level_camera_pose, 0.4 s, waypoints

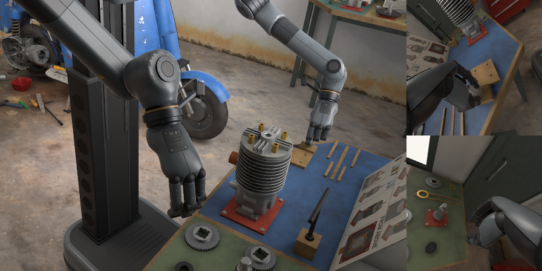R 7 493 543, -1 100 1, 48 1 -88, 28, tips 17 24 124, 26 69 125, 6 69 125, -15 69 121. L 413 715 1100, -1 100 0, 30 0 95, 6, tips 16 -31 123, 25 -62 124, 6 -45 64, -13 -42 57. Base. Camera 755, 5 55 83, 100 -9 0
R502623386499600501548501412028t500500500i500500500m500500500r500500500 L603679525499600500530500595006t500500500i500500500m500500500r500500500 B500500500

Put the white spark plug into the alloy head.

Ri500500499m500500499 L603678525499600500530500595000t502489497i499511496r500501501
